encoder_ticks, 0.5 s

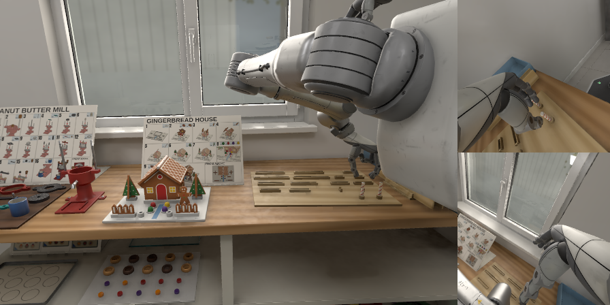R joints 97 57 -41 109 -103 93 -106, 539 -57 1395, 17 28 -94, 98 4 19, 104, tips 9 -10 133, 25 112 135, 7 113 135, -11 113 131. L joints 85 31 -92 110 105 -35 -35, 467 -109 950, -2 -5 -100, 44 90 -5, 31, tips 15 -27 134, 26 -74 135, 6 -74 135, -11 -44 71. Torso joints 789. Base. Camera -308 477 1281, 95 -15 -27, -16 -99 -2
3156,2701,1580,3293,877,3107,843,104,9,-10,133,25,112,135,7,113,135,-11,113,131,3020,2404,997,3295,3247,1650,1652,31,15,-27,134,26,-74,135,6,-74,135,-11,-44,71,789,0,0,2048

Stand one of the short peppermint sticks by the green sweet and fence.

3155,2702,1581,3293,877,3107,843,104,9,-10,133,25,112,135,7,113,135,-11,113,131,3013,2401,992,3291,3240,1653,1651,31,15,-27,134,26,-74,135,6,-74,135,-11,-43,71,789,0,0,2048
